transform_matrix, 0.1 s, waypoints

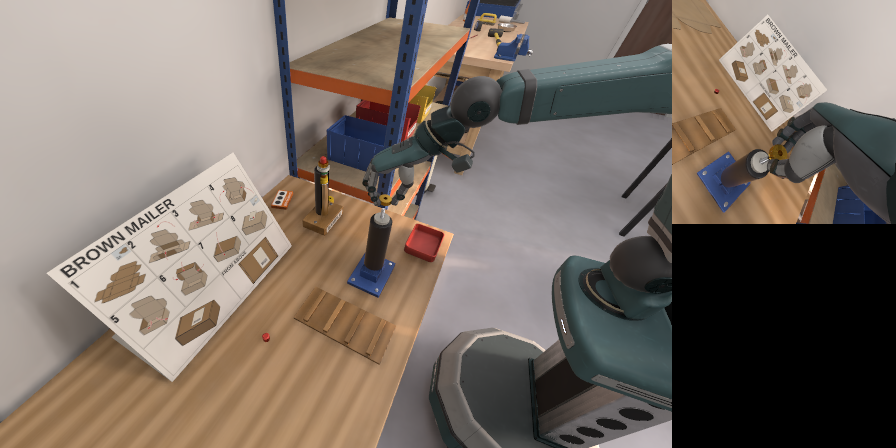R 598 101 1045, 0 0 -100, 99 16 0, 19, tips 15 28 124, 25 62 126, 6 63 125. Base. Camera 526 598 1440, 24 -68 -70, -93 -36 3
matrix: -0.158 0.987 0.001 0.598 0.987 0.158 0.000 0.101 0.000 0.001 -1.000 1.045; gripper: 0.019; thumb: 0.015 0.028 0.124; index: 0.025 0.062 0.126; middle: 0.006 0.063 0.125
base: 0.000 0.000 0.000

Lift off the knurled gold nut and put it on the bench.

matrix: -0.158 0.987 0.001 0.598 0.987 0.158 0.000 0.101 0.000 0.001 -1.000 1.052; gripper: 0.004; thumb: 0.018 0.051 0.116; index: 0.021 0.049 0.121; middle: 0.006 0.053 0.121
